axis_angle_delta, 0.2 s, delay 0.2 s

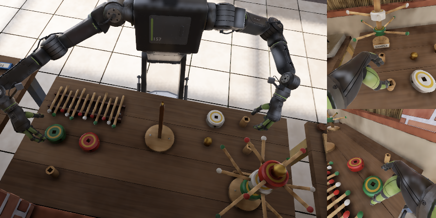R 412 -536 96, -15 49 -86, 95 31 1, 96, tips 15 -12 123, 23 106 124, 6 106 125, -10 40 66, -22 39 60. L 341 421 109, 1 -51 -86, -100 -4 2, 55, tips 15 -12 124, 24 -82 126, 7 -82 125, -10 -40 66, -21 -39 59. Base. Camera 893 -44 1073, -52 3 -85, -2 100 5

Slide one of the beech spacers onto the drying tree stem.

right position: -0.1 0.0 0.0; thumb: 0.0 0.0 0.0; index: -0.1 0.0 0.0; middle: 0.0 0.0 0.0; ring: 0.0 0.0 0.0; little: 0.0 0.0 0.0
left position: -3.2 1.1 0.0; rotation: -0.76 0.23 -0.61 0.1; gripper: 5.6; thumb: 0.0 0.0 0.0; index: 0.0 0.0 0.0; middle: 0.0 0.0 0.0; ring: 0.0 0.0 0.0; little: 0.1 0.0 0.0
base: 0.0 0.0 0.0
